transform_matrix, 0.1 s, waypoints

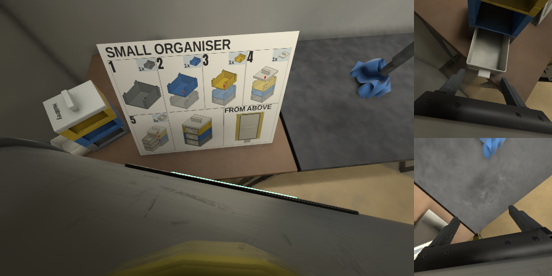R 446 -389 1067, 5 -1 -100, -22 -98 0, 110. L 147 497 873, 45 -41 -79, -67 -75 0, 79. Base. Head 11 66. Camera 98 12 1329, 40 8 -91, 20 -98 0
right matrix: 0.974 -0.222 0.050 0.446 -0.222 -0.975 -0.012 -0.389 0.051 0.000 -0.999 1.067; gripper: 0.110
left matrix: 0.592 -0.667 0.452 0.147 -0.529 -0.745 -0.406 0.497 0.608 0.001 -0.794 0.873; gripper: 0.079
base: 0.000 0.000 0.000
head: 0.199 1.151

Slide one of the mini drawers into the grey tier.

left matrix: 0.593 -0.667 0.451 0.147 -0.530 -0.745 -0.405 0.497 0.606 0.001 -0.796 0.874; gripper: 0.046
head: 0.198 1.148
